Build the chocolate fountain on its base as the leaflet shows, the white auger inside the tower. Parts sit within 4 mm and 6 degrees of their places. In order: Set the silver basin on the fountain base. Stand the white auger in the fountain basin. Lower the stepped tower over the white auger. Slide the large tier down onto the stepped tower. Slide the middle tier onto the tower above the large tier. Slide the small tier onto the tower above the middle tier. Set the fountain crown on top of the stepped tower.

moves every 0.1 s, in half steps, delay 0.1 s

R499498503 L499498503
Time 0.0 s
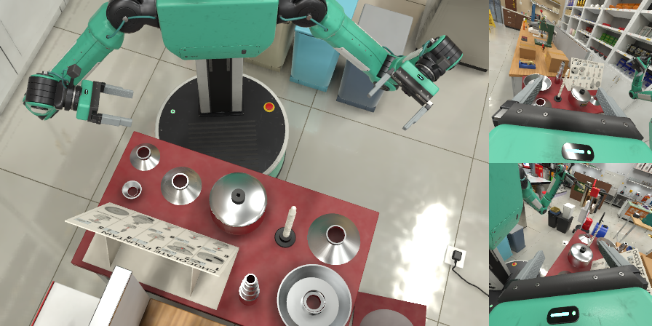C567 R432825427595531497511459409110e353888468 L594821423430517431429484568110e621895500

R499496503 L499494503
R499486503e500488500 L499486503e500488500
R499474503e502476499 L501474502e498476501
R499462503e503464501 L501462502e498464501
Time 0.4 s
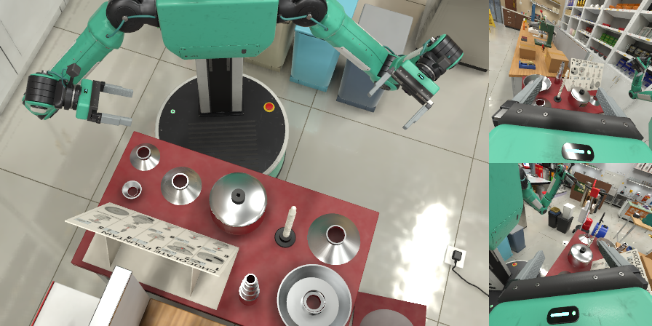C567 R432822427595531497511459409110e353885468 L594818423430517431429484568110e621893500

R499454503e499456498 L499454503e502456499
R501444502e497448492 L499444503e507448496
R501446502e497448492 L499444503e507448496
R499452503e499454496 L499452503e502454499
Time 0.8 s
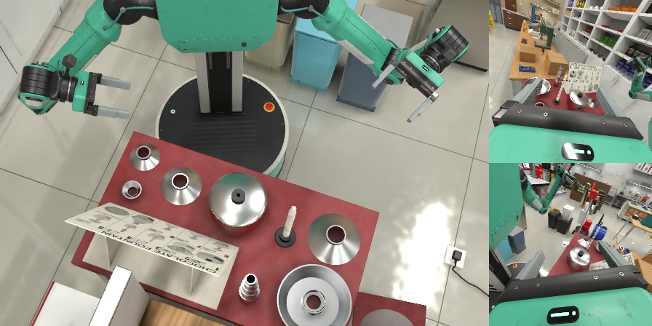C567 R433813427595531497511459409110e353878467 L594809423430517431429484568110e622885499

R499456503e500458500 L499458503e500458500
R499458503e503460501 L499458504e498460501
R499458503e503460501 L501456504e497458499
R499456503e503458501 L499456503e497458499
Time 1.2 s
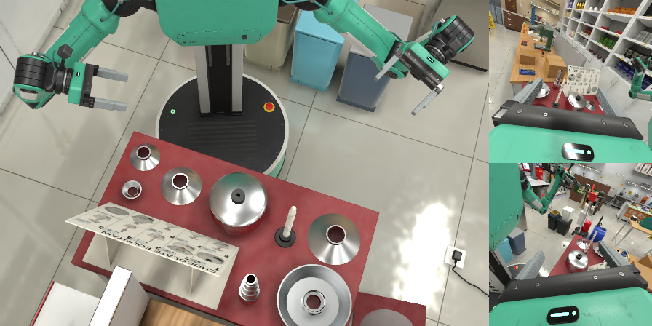C567 R432803427595531497511459409110e353866467 L594799423430517431429484568110e622874499

R499452503e499454498 L499452503e502454499
R499456503e500458500 L499456503e500456500
R499456503e500458500 L499456503e500456500
R501456502e502456499 L499454503e500456500
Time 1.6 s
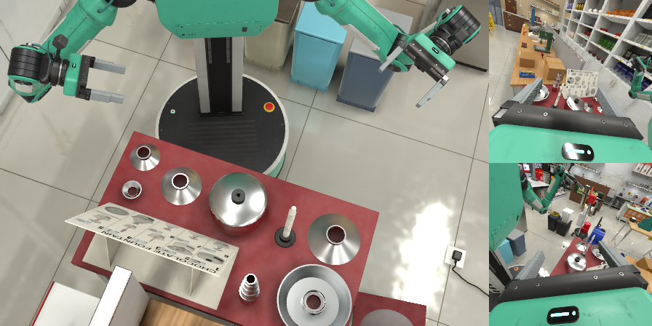C567 R432794427595531497511459409110e352857467 L594790423430517431429484568110e622864499

R501454502e500456500 L499454503e500454500
R499454503e500456500 L501454502e499456498
R499454503e500456500 L499454503e499456498
R499460503e503460503 L499458503e496460501
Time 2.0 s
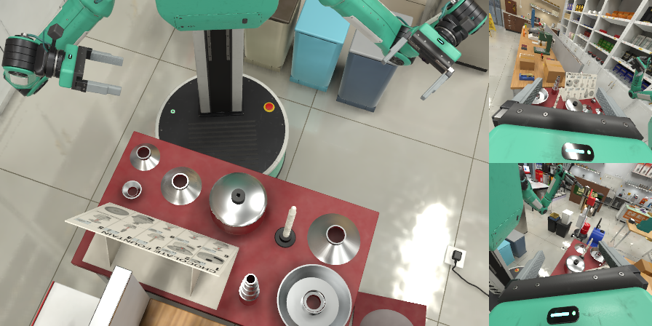C567 R432785427595531497511459409110e352850467 L594781423430517431429484568110e622857499

R499472503e504470507 L499470503e492470503
R499484504e504484505 L499484503e494484502
hold
hold
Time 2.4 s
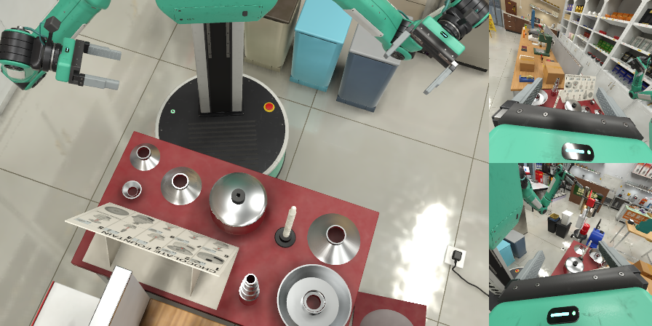C567 R433781428595531497511459409110e353843468 L594776423430517431429484568110e621851500

hold
hold
hold
L495516491
R499498503 L487536475
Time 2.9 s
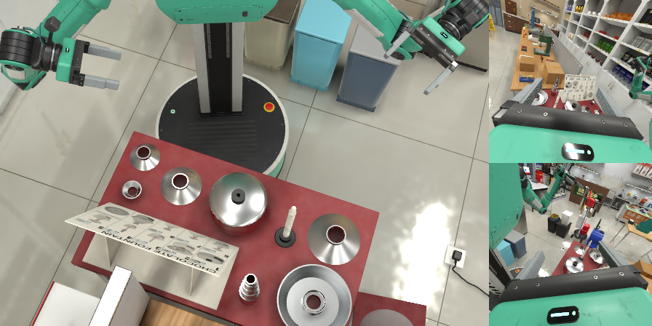C567 R433781427595531497511459409110e353843468 L594777423430517431429484568110e620851500

L480562454501498497500
L476578443504496492500
L474586437508496491500
L474586437507494489497
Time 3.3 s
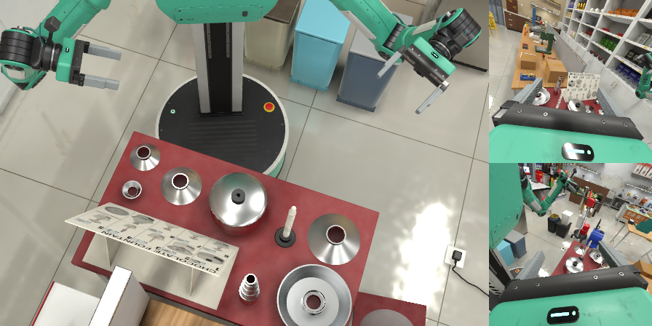C567 R432781427595531497511459409110e353843468 L590791412432520430427485567110e615857501

L475588439509494489500e476522498
L475590439508494487495
L474588437508492487500
L476588436510492486500
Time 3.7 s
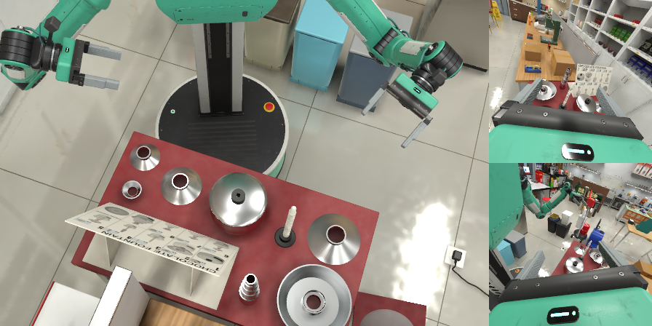C567 R432781427595531497511459409110e353843468 L584809398436530429423488563110e610861500

L476588436511492488500
L476588436511492488497e480512477
L477588438512490485500e476512472
L477588438512490485500
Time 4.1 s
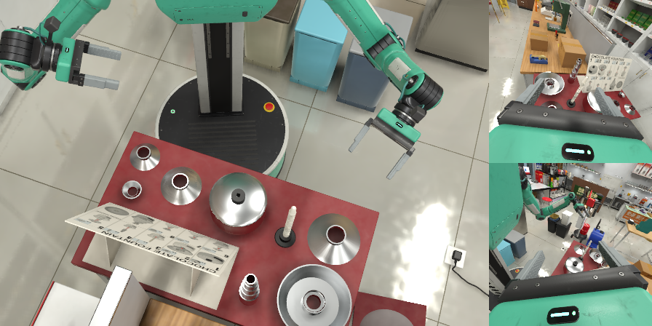C567 R432781427595531497511459409110e353843468 L579826386442540428420490559102e608863498

L477588438511492488500
L477590438511492488500
L479588438513490487500e467510458
L476588436513490487496
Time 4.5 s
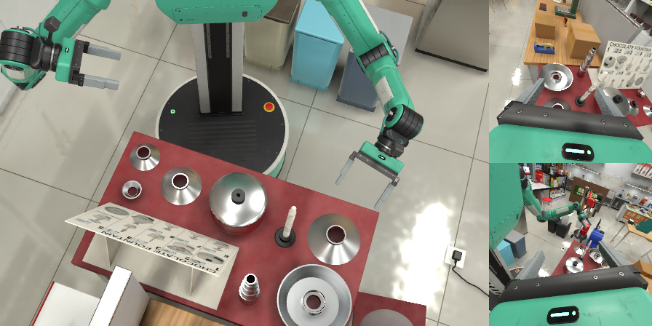C567 R432781427595531497511459409110e353843468 L574847370452552429415493553102e601865490

L476588436511490490500
L477588438511490490496
L479588438511492490500
L479586438511492490500e454500446
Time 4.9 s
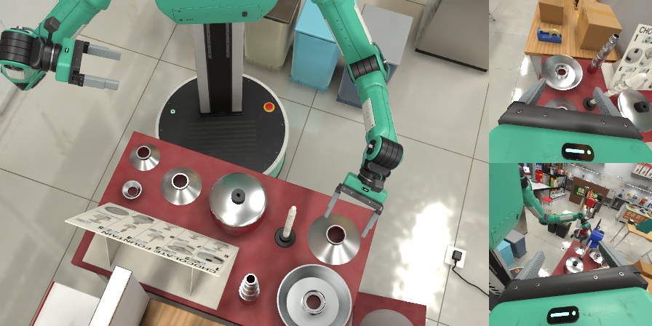C567 R432781427595531497511459409110e353843468 L569864358460560431412495547097e596866483

L479586438511492490500e449500443
L477586438511490490500
L477586438509490490500
L477586438510492492497
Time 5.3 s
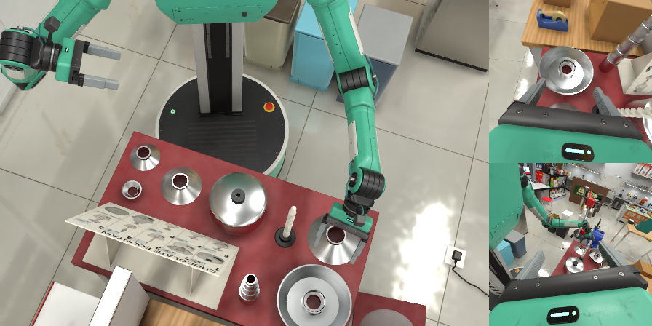C567 R432781427595531497510459409110e353843468 L563885343469570435409499541097e584866469

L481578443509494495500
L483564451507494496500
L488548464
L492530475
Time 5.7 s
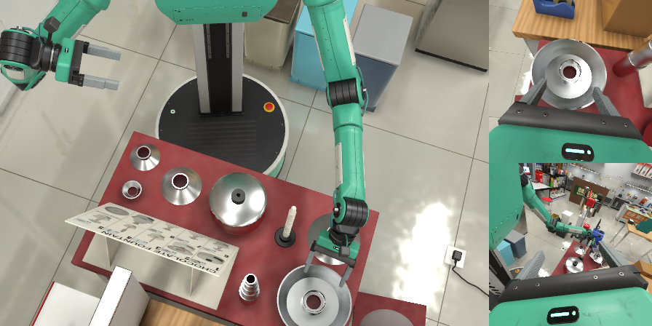C567 R432781427595531497510459409110e353843468 L559900332474574438408500538094e577863461

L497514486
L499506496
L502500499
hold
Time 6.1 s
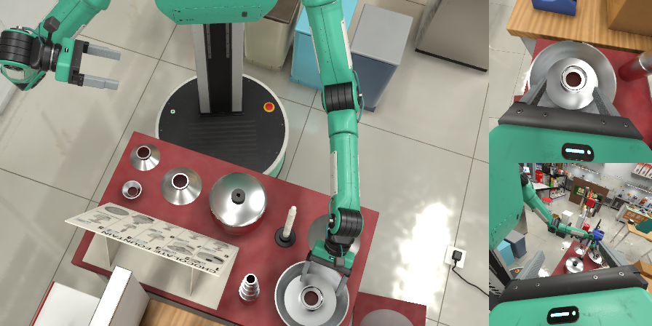C567 R432781427595531497511459409110e353843468 L557904329475574438407500538094e574861457

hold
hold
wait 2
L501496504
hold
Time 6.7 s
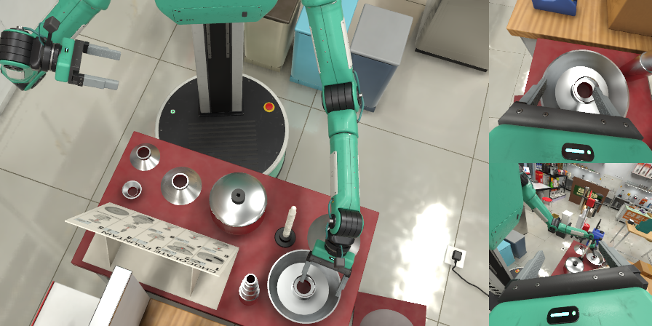C567 R432781427595531497511459409110e353843468 L558904328475574438407500537094e574861457

hold
L501498504
hold
L500498506
L492496520e494512513
L480500534
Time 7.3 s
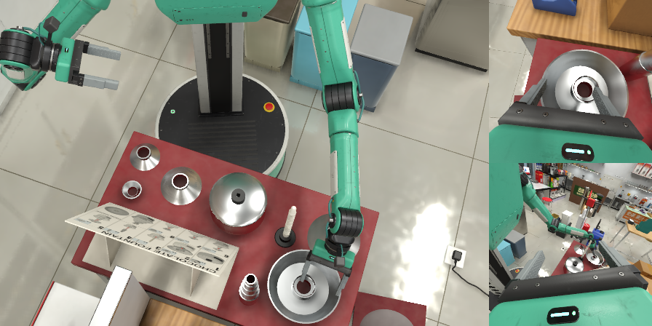C567 R432781427595531497511459409110e353843468 L557904329475574438407500537094e574862458

L466516537
L458532525
L464544500
L478544478
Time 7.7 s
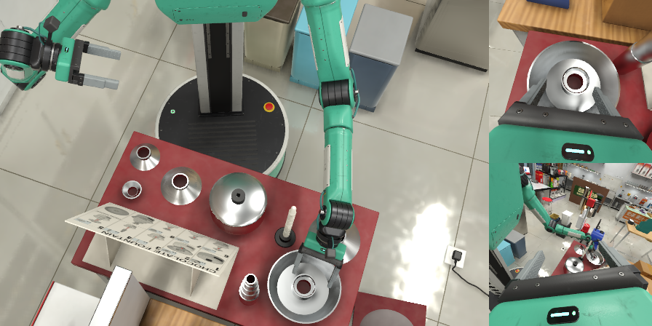C567 R432781428595531497511459409110e353843468 L550909335475574438407500537094e571866462

L487534473
L494522481
L497510492
hold
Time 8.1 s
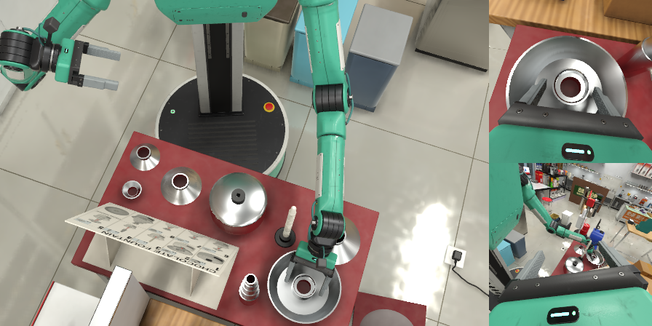C567 R432781427595531497511459409110e353843468 L547916330475574438407500537094e567863457

L501498502
L501500502500500500461
hold
L503498501
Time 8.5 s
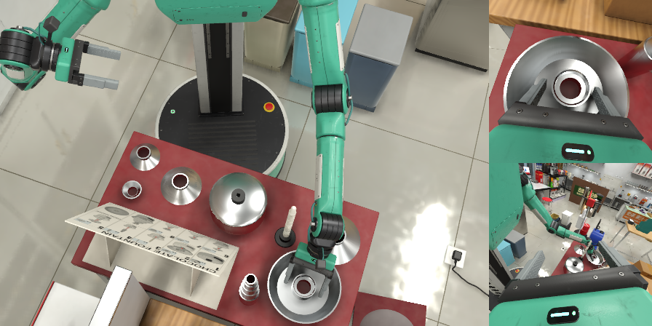C567 R432781427595531497511459409110e353843468 L547916330475574438407500538092e567863457

hold
hold
hold
L503474501500500500490
L503446501500500500490
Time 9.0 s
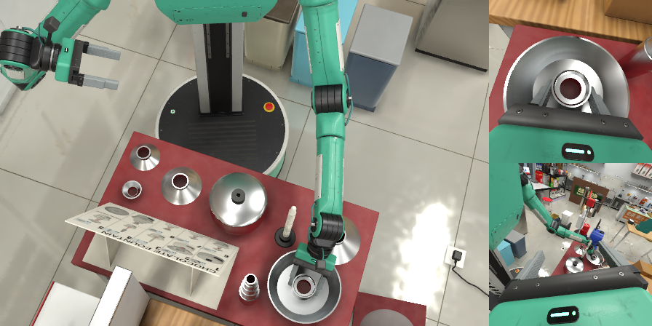C567 R432781427595531497510459409110e353843468 L547916330475574438407500538068e567863457

L503410501500502500490e512494498
L505390502e514490493
L508378499498504501500e519484487
L510380499498506501500
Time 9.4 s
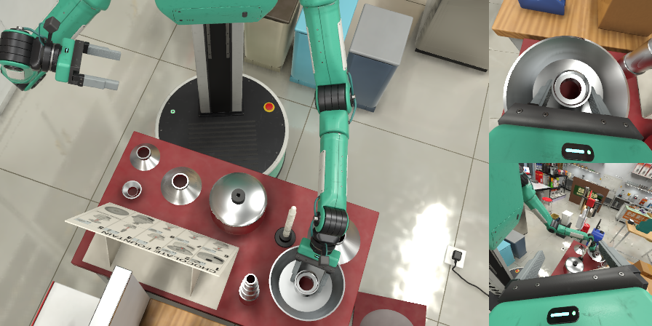C567 R432781427595531497511459409110e353843468 L548901330475575439408500538068e570862457

L511380501500508500500
L511378502500508500500
L510378505498510501500e520468472
L506378511498512501500e516468471
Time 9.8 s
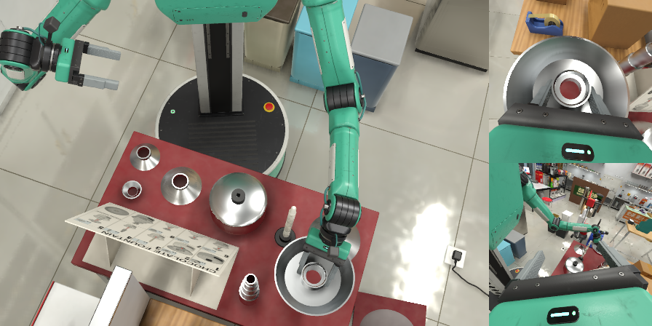C567 R432781427595531497511459409110e353843468 L550874330472575440410500543068e577856452

L496380520500514500500
L487384530500516500500
L469394546499516503500
L456408562499518503500e504494492
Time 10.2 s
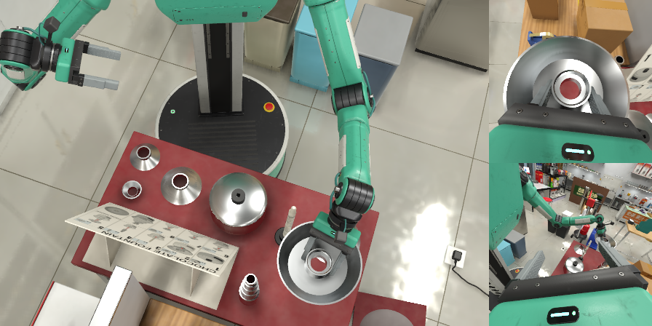C567 R432781427595531497511459409110e353843468 L549851335466575443415501552068e581851449

L440424573500518500500e494504500
L432440580500516500500e489510504
L425454585501514502500
L424468587501514502500
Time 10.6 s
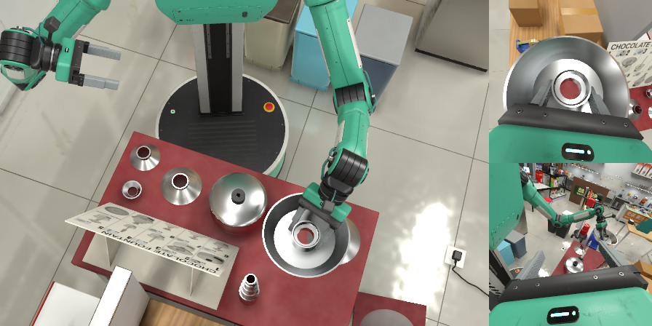C567 R432781427595531497511459409110e353843468 L538838348460575447420501561068e581852449

L423482590500512500500
L423494592498510501500e475532525
L423508592499510503500e470538531
L425522589501510502500e472540537
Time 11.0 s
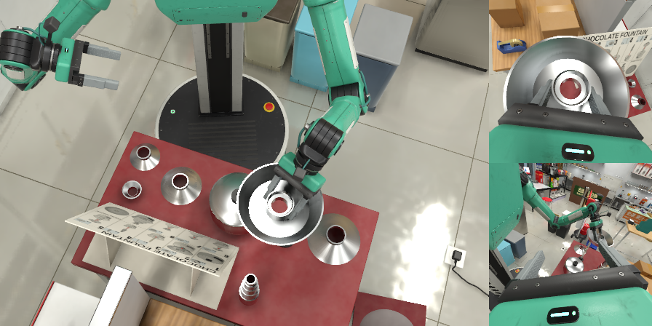C567 R432781427595531497511459409110e353843468 L523834366456575450425501567068e578857454

L430544581501508502500e478542548
L437562574501508502500e480544560
L450578564501506502500e487546568
L461590553500506500500e493542572
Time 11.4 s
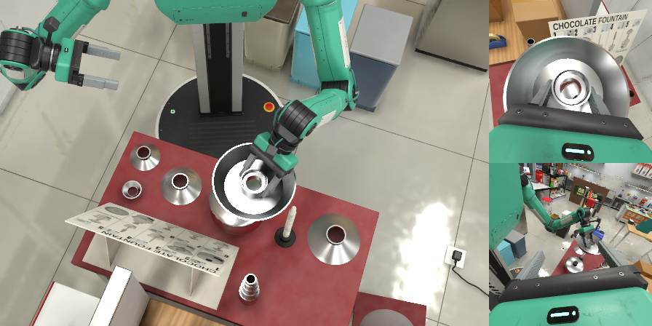C567 R432781427595531497511459409110e353843468 L506845384453575453430500571068e572869468

L473602539e499538577
L482604527e502532573
L491598518e503526564
L496588512
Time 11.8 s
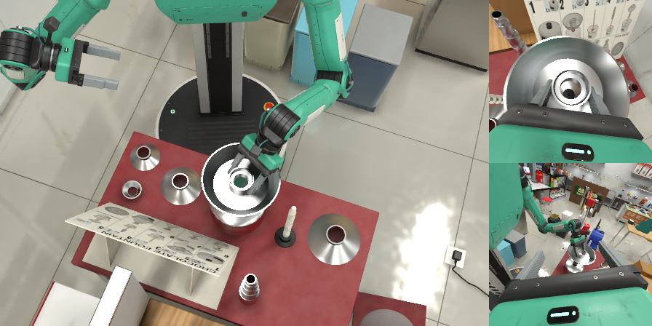C567 R432781427595531497511459409110e353843468 L501864390452575454431500573068e572874480

L499566509
L502546506
L503522503
L503508503
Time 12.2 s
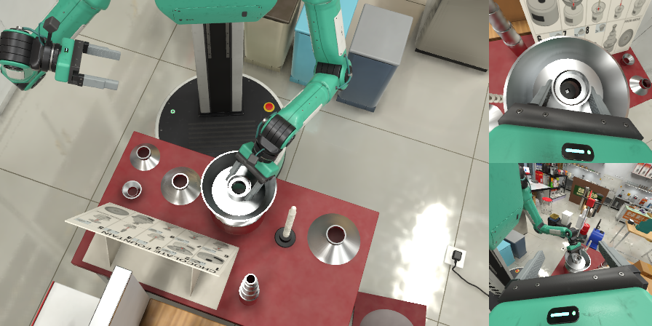C567 R432781427595531497511459409110e353843468 L500879391452575454431500573068e573877488

hold
L503496501
hold
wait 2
L500504500
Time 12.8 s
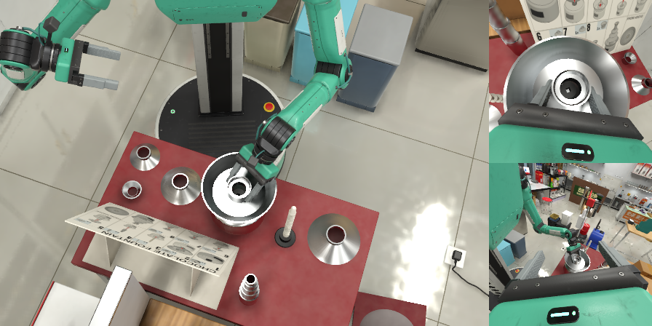C567 R432781427595531497510459409110e353843468 L500881391452575454431500573068e573877489

L499512496
L499518496
L502518499
L503522503
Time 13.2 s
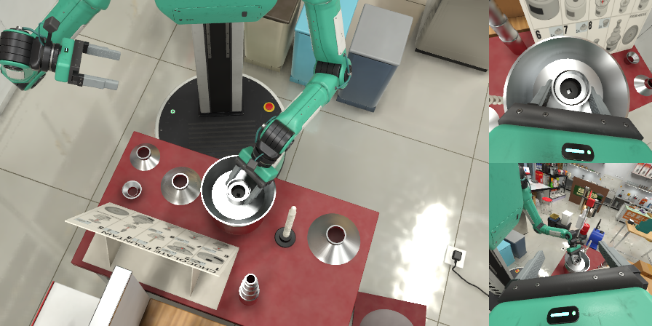C567 R432781427595531497510459409110e353843468 L500885390452575454431500573068e573878489

L503526503
L501528504
L501524504
L503514503
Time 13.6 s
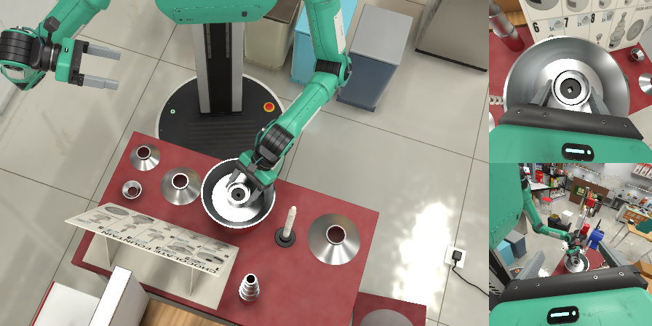C567 R432781427595531497511459409110e353843468 L500891390452575454431500573068e573878492

hold
hold
L503500501500500500526
hold
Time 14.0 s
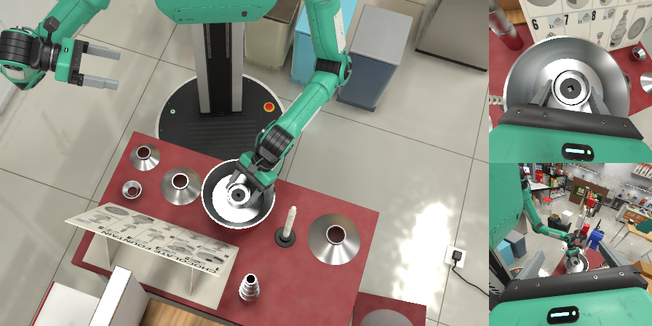C567 R432781427595531497510459409110e353843468 L500891390452574454431500573069e573878492

hold
hold
hold
hold
L511482513
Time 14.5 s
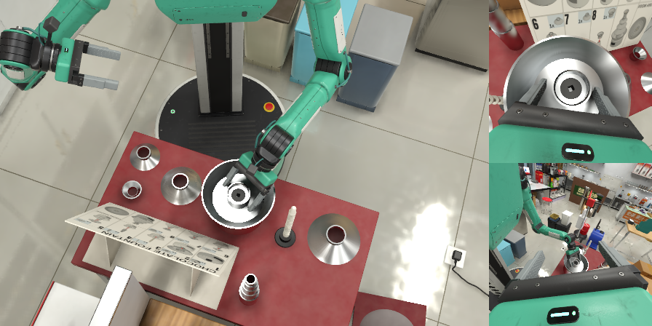C567 R432781427595531497510459409110e353843468 L500892390452575454431500573094e573878492

L523464524e514498510
L537444534e525496512
L545432538500500500490e535492509
L553424533502506499500e547482495
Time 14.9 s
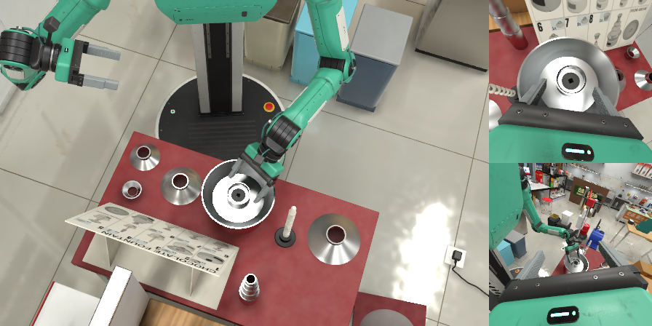C567 R432781427595531497511459409110e353843468 L505883395452574454431500573094e577878494

L560416522502512499483e554474479
L565414516502516499500
L566414513502516499489
L567416505501516497500
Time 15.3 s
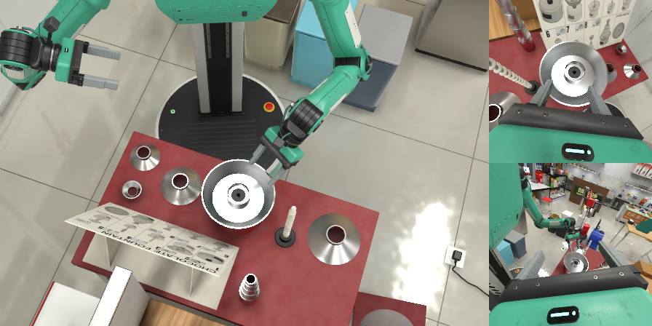C567 R432781427595531497510459409110e353843468 L517866400449575459437500578061e587873492

L571418493501516497491
L571426474502516499500e541456448
L569434455502514499494e529458444
L565448436500512500500e519458439
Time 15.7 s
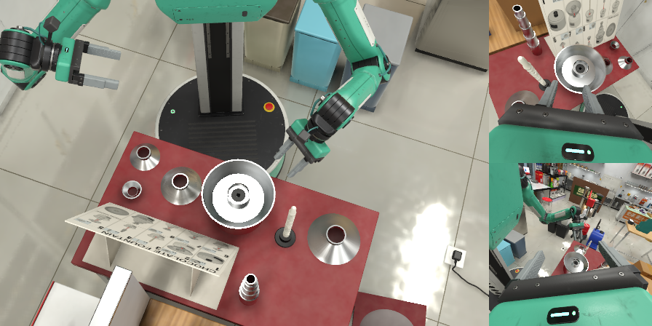C567 R432781428595531497510459409110e353843468 L532850397445576465447500584044e599864483

L557462426500510500496e512458437
L544478424500508500500e501466441
L531490430499506498500e495472447
L517500445
